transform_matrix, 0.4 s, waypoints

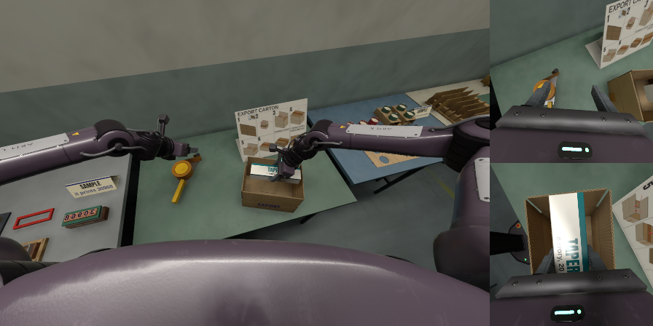R 474 -114 219, 4 37 -93, 99 -11 0, 55. L 527 252 323, 59 -15 -79, -25 -97 0, 81. Base. Camera 126 2 846, 54 1 -84, 2 -100 0
right matrix: 0.100 0.994 0.037 0.474 0.923 -0.107 0.370 -0.114 0.372 -0.003 -0.928 0.219; gripper: 0.055
left matrix: 0.766 -0.248 0.593 0.527 -0.197 -0.969 -0.151 0.252 0.612 -0.001 -0.791 0.323; gripper: 0.081
base: 0.000 0.000 0.000

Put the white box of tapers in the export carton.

right matrix: 0.100 0.994 0.039 0.473 0.923 -0.108 0.370 -0.114 0.372 -0.001 -0.928 0.088; gripper: 0.052
left matrix: 0.766 -0.248 0.593 0.527 -0.198 -0.969 -0.150 0.252 0.612 -0.003 -0.791 0.323
base: 0.000 0.000 -0.001
